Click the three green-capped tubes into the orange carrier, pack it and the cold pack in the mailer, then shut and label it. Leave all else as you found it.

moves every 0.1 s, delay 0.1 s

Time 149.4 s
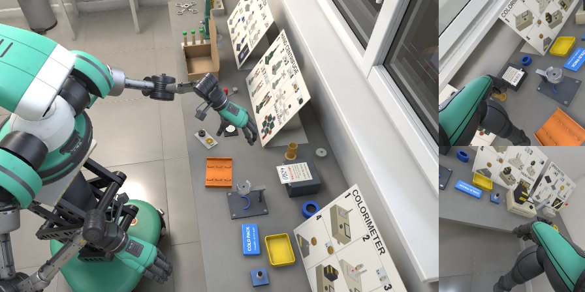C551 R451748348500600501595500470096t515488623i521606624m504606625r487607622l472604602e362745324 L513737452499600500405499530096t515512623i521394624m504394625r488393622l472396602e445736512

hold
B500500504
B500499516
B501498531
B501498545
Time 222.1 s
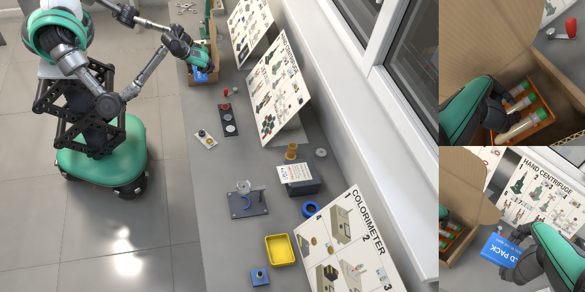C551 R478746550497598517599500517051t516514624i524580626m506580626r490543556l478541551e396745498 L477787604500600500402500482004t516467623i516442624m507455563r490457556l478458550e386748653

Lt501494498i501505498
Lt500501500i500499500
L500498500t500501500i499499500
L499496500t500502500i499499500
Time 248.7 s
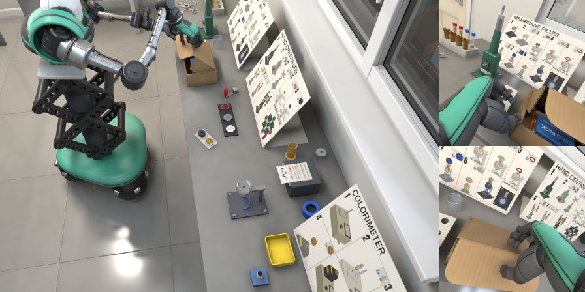C551 R465749600490599509599510495042t515518624i524576626m506575625r490540566l478539560e418728521 L450766634566556450438504422011t515471624i515435626m506456571r490460565l479461559e334758684

L511500502504517502500
L513500500504517502500m500500502e519474525
L514500500503518503500
L514500499503518503500
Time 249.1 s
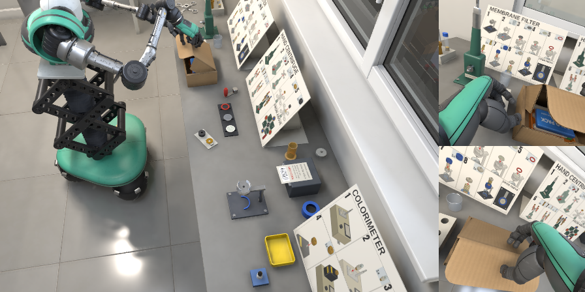C551 R465749600490599509599510495042t515518624i524576626m506575625r490540566l478539560e418728521 L453766635549561438420505441010t515471624i515435626m507456573r490460566l479461560e339748696

L514501498504518503500
L514501498504518503500
L514500499504518503500
L514500499503518503500
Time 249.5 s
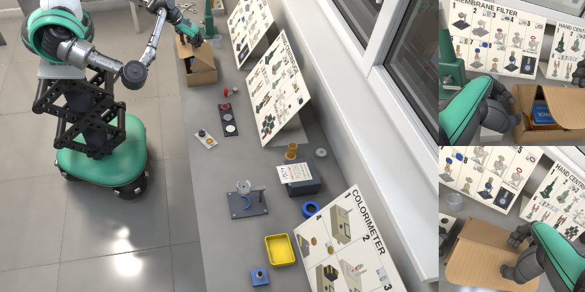C551 R465749600490599509599510495042t515518624i524576626m506575625r490540566l478539560e418728521 L459766635529566431407503464010t515471624i515435626m507456574r490460566l479461560e349737702

L513501499503517502500
L511500498503514502500
L507500498502510501500
L503500498501506501500
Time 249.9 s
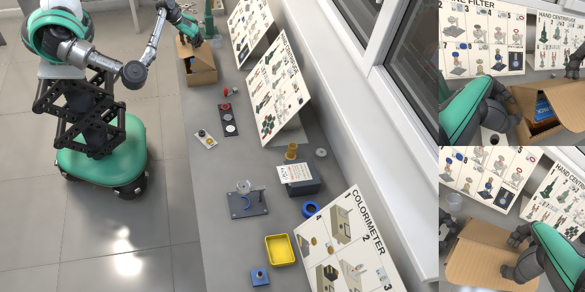C551 R465749601490599509599510495042t515518624i524576626m506575625r490540566l478539560e418728521 L464767635510570429401501487010t515471624i515435626m507456574r490460566l479461560e359731703

Rt500501500
L500499499500500500500
hold
L499501499
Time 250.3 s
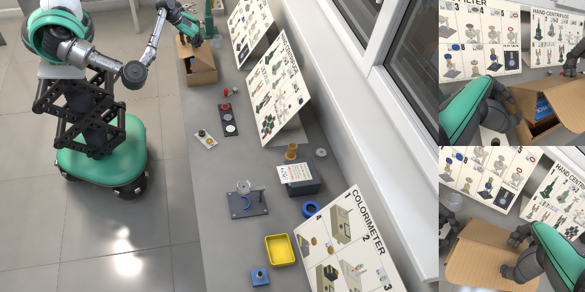C551 R465749601490599509599510495042t515518624i524576626m506575625r490540566l478539560e418728521 L465766634506571429400500492010t515471624i515435626m507456574r490460566l479461560e361731702

Rm500501500 L497505495500499500500
R500500500500500499500 L496510491500498500500
R499503500500500495500 L497512492
R499507500499500490500 L498511495
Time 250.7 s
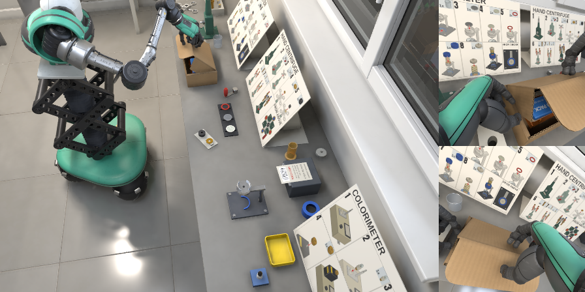C551 R465749601491599509599510495042t515518624i524576626m506576625r490540566l478539560e418728521 L464769632507571429400500491010t515471624i515435626m507456574r490460566l479461560e361732701

R499509500499501487500 L499507498
R501511500499501485500m500499500
R503512500499501485500
R504512500499502484500
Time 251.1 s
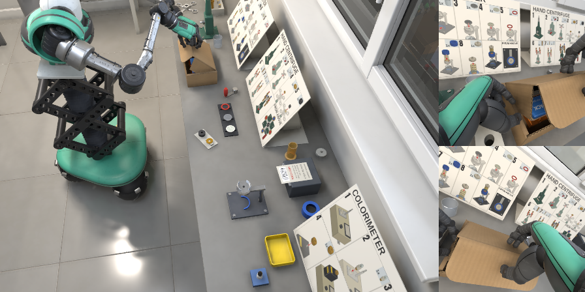C551 R465752601509599508600492495042t515518624i524576626m506576625r490540566l478539560e416731518 L464770632508570429401501490010t515470624i516436626m507456574r490460566l479461560e361733701

R504511500499502484500
R504511501499501484500t501503500
R504512501499501485500e497504496 Li499500499
R502513500499502486500t501504500 Lt499501500
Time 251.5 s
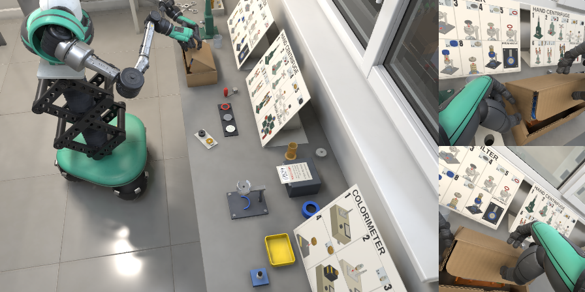C551 R467755601531595507595469493044t514516624i524576626m506575625r490540566l478539560e413734516 L464770632508570429401501490010t515470624i516435626m507456574r490460566l479461560e360733701

R498514499499501488500t501505500
R494515499499501490500 Lt499500500i499500500
R493516498500501494500t502505500 Lt500495499i500504499m500501499r500500499l500500499
R492516498 Lt500493498i501506499m500500497r500500497l501500497
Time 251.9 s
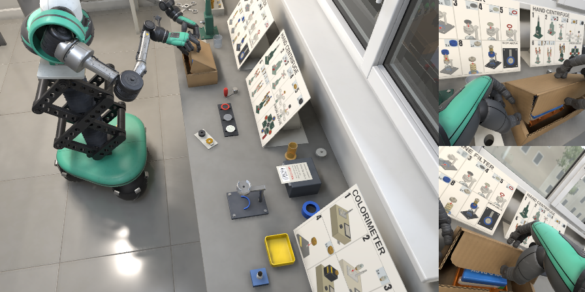C551 R466759601546589506589454492043t515517624i524576626m506576625r490540566l478539560e412736515 L464770631508570429400501490010t516470624i515435625m507456574r490460566l479461560e361733701

R494512498500500505500
R497508498500499511500 Lt500496499m500500497r500500497
R498504498501499514500m499495500 Lm500500497r500500497l501500497
R498503498501499516500t501506500m499494500 L499505499m500500497
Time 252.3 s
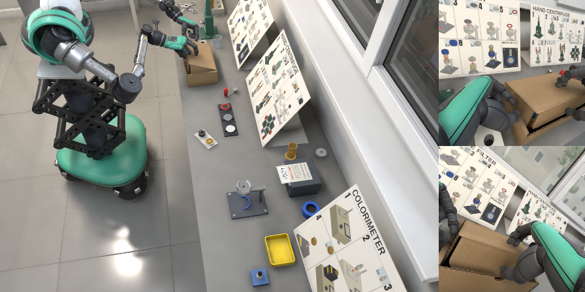C551 R463764600543590506590457492045t515517625i524576626m507579625r490540566l478539560e410738514 L464771631508570429401501490001t516464622i517440624m507456571r490460563l479461557e361733701

R499504498501499517500m499493500e503495500 Lm500500497r500500497
R499505498501499517500m499492499e503495501 Lt500501500m500500497r500499498l500499498
R498505498501499517500m499491499e502497502 Lt499502501i499499501l500499499
R497506499501499517500t500502499e502498503 Lt500503501i499498501m499500500r500498500
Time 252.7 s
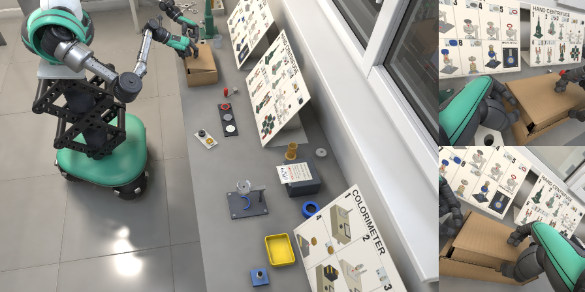C551 R461766600522597507598479494041t516521625i524576626m506579626r490540566l478539560e411736514 L464771631508570429400501490001t516464623i517440624m507456567r490460560l479461554e361733701

R498506499501499515500t500498500m500494499 Lt500504501m500500502l500500501
R499507499501499514500t499496500m500496499 Lm500500503r500500502l500500502
R498511499501500510500m500498499 Lt499504501m500500503l500500502
R498513499501500506500 Li499497501r500501502l500500502
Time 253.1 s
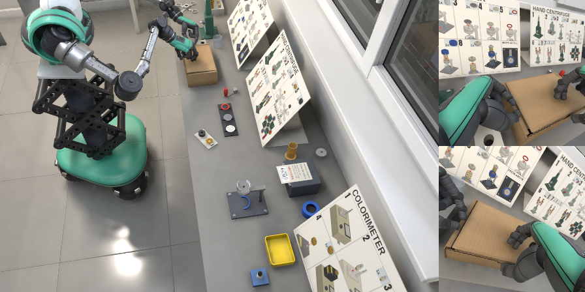C551 R459768599499600508600502496038t516521625i524576626m506572625r490540566l478539560e412736515 L464771631508570429400501490002t516465623i516440624m507456568r490459560l479460554e361733701

R499509499m500502501 Lt499504501m500500502r500500502l500500502
Rm500504501 Lm500500502
Rm500505501 Lr500500502
R500508500499500502500i499498500
